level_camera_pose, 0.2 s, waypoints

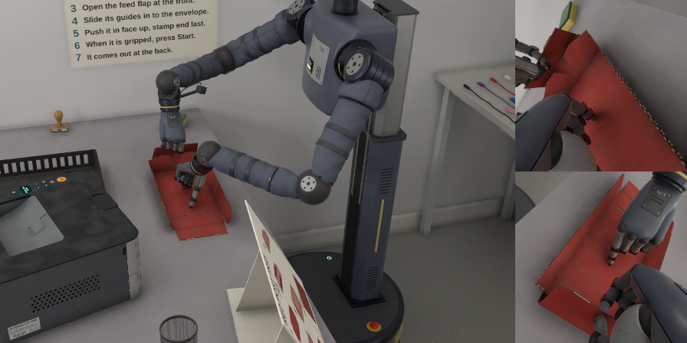R -221 1098 1965, -10 94 32, 27 34 -90, 0, tips 17 35 106, 20 49 107, 7 45 62, -10 42 56, -22 41 51. L -169 1163 1809, -26 96 -9, 28 -1 -96, 61, tips 11 4 125, 11 -100 125, 6 -44 73, -10 -41 65, -21 -40 59. Base. Camera 1176, 2 51 86, 100 -3 0
R445775741490594532527534410000t500500500i500500500m500500500r500500500l500500500 L458791702474596491528499404061t500500500i500500500m500500500r500500500l500500500 B500500500

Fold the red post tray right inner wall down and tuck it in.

R445776740490594534527535411000t502518488i505482484r500501499 L458795702477596488528495404063t504502500i504499501
